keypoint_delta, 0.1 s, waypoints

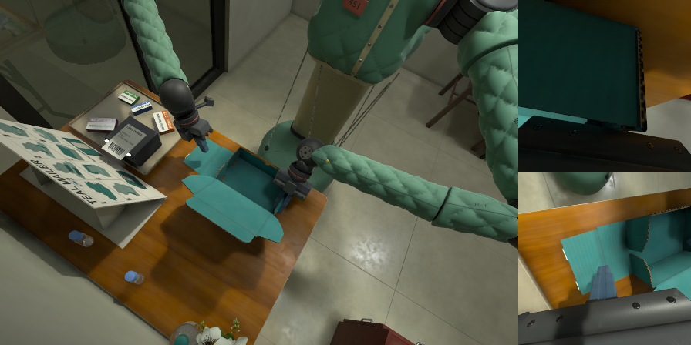R -91 751 460, 32 93 -19, 80 -37 -47, 0. L 158 783 274, -35 74 -58, 86 0 -52, 9. Base. Camera 1565, 11 89 45, 99 -12 0

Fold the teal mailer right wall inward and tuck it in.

R480510515448512531457519524 L501506502493495496500494491 B500500500
